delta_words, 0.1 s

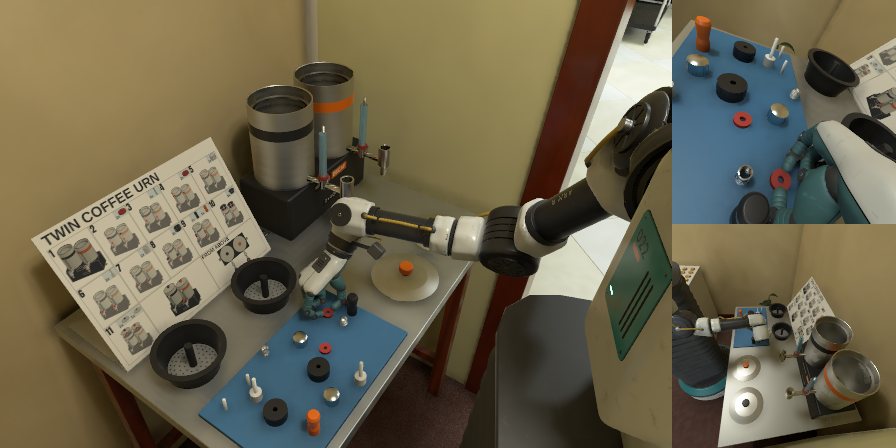R -18 825 694, 10 98 -18, -86 0 -51, 10, tips 17 26 107, 18 59 109, 6 43 68, -9 40 60, -21 39 54. Base. Camera 833, 0 64 77, 100 -1 0

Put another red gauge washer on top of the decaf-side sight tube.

R left 1 up 19 away 1 cw 1 close 10t499502498i501493497m500500497r499501497l500500498
